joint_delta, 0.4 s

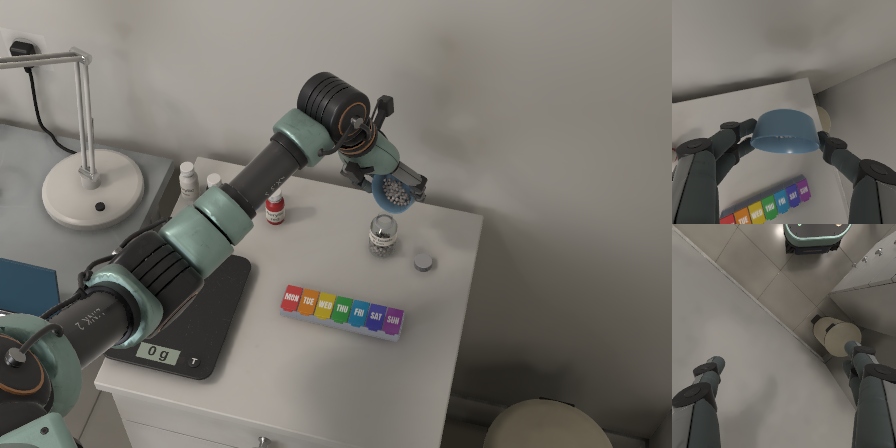R joints 57 0 58 0 -115 -90, 657 -236 207, 0 0 -100, 0 100 0, 126, tips 0 -75 146, 12 74 147, -12 74 147. L joints 41 31 63 -148 82 -75, 676 483 152, 44 -3 -90, 43 -87 24, 62, tips 0 42 145, 12 -36 146, -12 -39 147. Torso joints 719. Camera 146 -190 1175, 33 51 -80, 86 -51 2

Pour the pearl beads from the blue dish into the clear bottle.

R500500501500499500500 L558489353534400327485t500486498i500512498m500511499
